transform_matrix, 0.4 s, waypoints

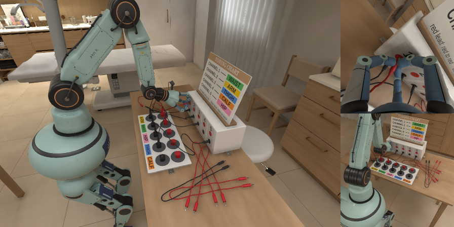R 520 98 89, 85 11 -51, 26 -93 24, 8, tips 0 -12 132, 8 5 128, -12 8 132. Base. Camera 232 -704 612, 18 80 -57, 97 -24 -2
matrix: 0.447 0.264 0.855 0.520 0.340 -0.934 0.110 0.098 0.827 0.242 -0.507 0.089; gripper: 0.008; thumb: 0.000 -0.012 0.132; index: 0.008 0.005 0.128; middle: -0.012 0.008 0.132
base: 0.000 0.000 0.000

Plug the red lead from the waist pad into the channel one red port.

matrix: 0.446 0.262 0.856 0.525 0.340 -0.934 0.110 0.098 0.828 0.242 -0.506 0.089; gripper: 0.000; thumb: 0.000 -0.001 0.125; index: 0.003 0.002 0.125; middle: -0.002 -0.001 0.125
